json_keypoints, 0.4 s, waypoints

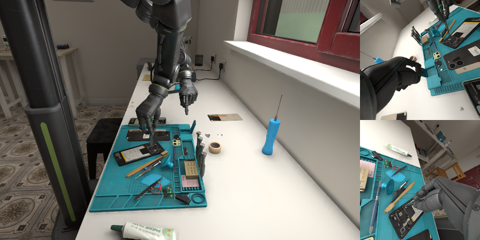R 258 -294 849, 0 2 -100, -78 -63 -2, 3, tips 12 31 105, 20 46 106, 5 47 105, -8 35 52, -18 34 47. L 421 -119 842, -6 0 -100, -13 99 1, 0, tips 28 -65 79, 24 -89 104, 5 -33 54, -8 -32 49, -18 -31 46. Base. Camera 189 -866 1180, 25 86 -45, 96 -26 2
{"right": {"points": [257.1, -296.4, 969.2, 266.3, -286.4, 849.4, 248.7, -300.7, 849.0], "thumb": [12.4, 31.1, 104.8], "index": [20.1, 45.6, 106.1], "middle": [5.1, 47.3, 105.2], "ring": [-8.2, 34.5, 51.8], "little": [-17.5, 33.9, 47.1]}, "left": {"points": [427.7, -119.8, 961.9, 419.6, -109.5, 842.2, 422.1, -129.3, 842.0], "thumb": [27.7, -65.2, 79.1], "index": [23.6, -89.1, 104.2], "middle": [4.6, -33.4, 53.7], "ring": [-7.9, -31.7, 49.4], "little": [-18.2, -31.3, 46.2]}, "base": [0.0, 0.0, 0.000]}

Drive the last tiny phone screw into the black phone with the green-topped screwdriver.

{"right": {"points": [257.1, -296.1, 970.4, 265.4, -287.0, 850.6, 249.8, -299.6, 850.3], "thumb": [12.9, 35.0, 103.8], "index": [19.7, 43.3, 104.6], "middle": [5.5, 46.1, 105.1], "ring": [-8.3, 34.6, 51.6], "little": [-17.2, 33.9, 47.1]}, "left": {"points": [427.7, -119.6, 962.0, 419.6, -109.4, 842.2, 422.1, -129.3, 842.1], "thumb": [27.7, -65.3, 78.9], "index": [24.0, -92.3, 102.3], "middle": [4.6, -33.4, 53.6], "ring": [-7.9, -31.8, 49.3], "little": [-18.1, -31.3, 46.1]}}
